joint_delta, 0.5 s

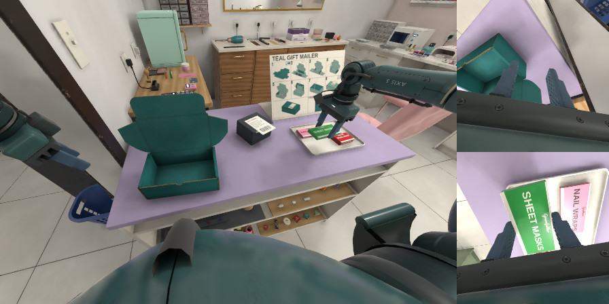R joints 110 69 -119 77 -81 82 -87, 474 -502 94, 0 0 -100, 100 5 0, 56. L joints 117 70 -105 119 99 -78 -2, 428 268 188, 24 -17 -96, 76 65 8, 44. Torso joints 329. Base. Head -14 46. Camera 108 -20 458, 68 -17 -72, -25 -97 0

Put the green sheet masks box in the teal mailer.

R538477503732487504549490 L501500501500501499500500 T499 B500500500
